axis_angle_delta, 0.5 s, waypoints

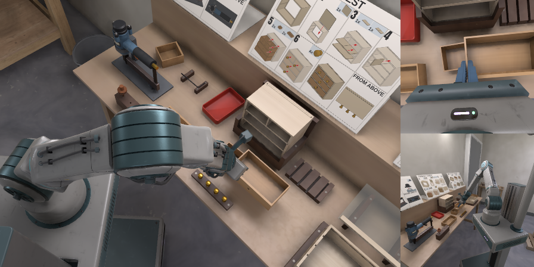R 217 -466 95, 36 -34 -87, -69 -72 0, 3. Base. Camera -240 -341 1030, 51 -2 -86, 4 -100 4

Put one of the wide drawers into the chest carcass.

position: 10.3 2.0 -1.0; rotation: -0.90 0.43 -0.04 0.9; gripper: 0.0
base: 0.0 0.0 0.0
